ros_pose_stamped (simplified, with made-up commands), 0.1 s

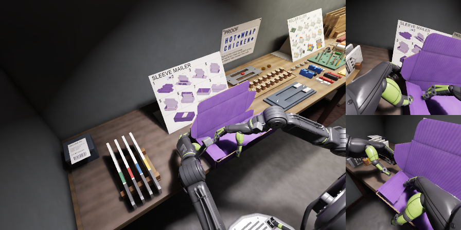R 404 53 869, -11 43 -90, 97 26 0, 93, tips 15 -7 124, 21 101 125, 4 100 126, -13 101 122, -28 101 104. L 474 150 903, 23 -75 -62, -97 -22 -9, 70, tips 15 -8 124, 21 -100 126, 4 -87 125, -12 -86 121, -27 -86 109. Base. Camera 116 441 1495, 64 -34 -69, -52 -85 -7
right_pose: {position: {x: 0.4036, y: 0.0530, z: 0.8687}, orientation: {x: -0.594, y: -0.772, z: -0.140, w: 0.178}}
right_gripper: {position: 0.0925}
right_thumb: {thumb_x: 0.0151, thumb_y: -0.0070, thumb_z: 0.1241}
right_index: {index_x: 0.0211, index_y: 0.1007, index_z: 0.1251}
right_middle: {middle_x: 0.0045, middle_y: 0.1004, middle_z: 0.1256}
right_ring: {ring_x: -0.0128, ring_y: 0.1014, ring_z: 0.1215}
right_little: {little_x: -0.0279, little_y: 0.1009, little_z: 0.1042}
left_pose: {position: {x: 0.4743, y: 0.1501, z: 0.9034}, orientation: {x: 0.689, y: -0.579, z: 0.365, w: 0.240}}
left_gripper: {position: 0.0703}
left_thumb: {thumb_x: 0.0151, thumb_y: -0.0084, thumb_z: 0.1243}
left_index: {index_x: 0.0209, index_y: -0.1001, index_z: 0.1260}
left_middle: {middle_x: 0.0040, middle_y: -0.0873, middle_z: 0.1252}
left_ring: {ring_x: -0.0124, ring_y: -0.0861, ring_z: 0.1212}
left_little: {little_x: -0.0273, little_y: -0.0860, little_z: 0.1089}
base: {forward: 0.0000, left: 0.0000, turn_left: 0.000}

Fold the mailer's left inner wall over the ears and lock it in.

right_pose: {position: {x: 0.4029, y: 0.0541, z: 0.8684}, orientation: {x: -0.594, y: -0.772, z: -0.139, w: 0.179}}
right_gripper: {position: 0.0926}
right_thumb: {thumb_x: 0.0152, thumb_y: -0.0066, thumb_z: 0.1243}
right_index: {index_x: 0.0211, index_y: 0.1002, index_z: 0.1252}
right_middle: {middle_x: 0.0041, middle_y: 0.1011, middle_z: 0.1258}
right_ring: {ring_x: -0.0127, ring_y: 0.1009, ring_z: 0.1214}
right_little: {little_x: -0.0279, little_y: 0.1007, little_z: 0.1052}
left_pose: {position: {x: 0.4678, y: 0.1816, z: 0.9002}, orientation: {x: 0.692, y: -0.598, z: 0.360, w: 0.185}}
left_gripper: {position: 0.0598}
left_thumb: {thumb_x: 0.0152, thumb_y: -0.0159, thumb_z: 0.1243}
left_index: {index_x: 0.0215, index_y: -0.1033, index_z: 0.1251}
left_middle: {middle_x: 0.0040, middle_y: -0.0789, middle_z: 0.1251}
left_ring: {ring_x: -0.0125, ring_y: -0.0781, ring_z: 0.1212}
left_little: {little_x: -0.0274, little_y: -0.0805, little_z: 0.1091}
base: {forward: -0.0001, left: 0.0000, turn_left: 0.000}
